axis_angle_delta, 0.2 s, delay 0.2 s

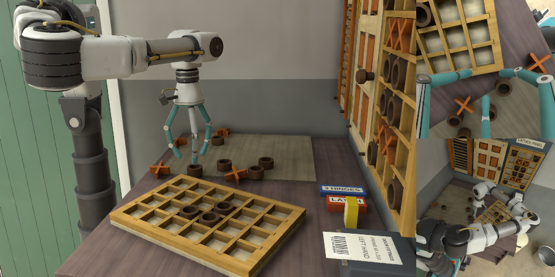R 407 -209 95, 0 -1 -100, -35 93 0, 58, tips 0 -35 199, 30 18 199, -31 18 199. Base. Camera 600 -1120 458, -15 93 -32, 99 14 -4

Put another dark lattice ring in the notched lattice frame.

position: -0.9 6.5 -2.1; rotation: 0.48 -0.22 -0.85 0.4; thumb: 0.0 0.0 0.0; index: 0.0 0.0 0.0; middle: 0.0 0.0 0.0
base: 0.0 0.0 0.0
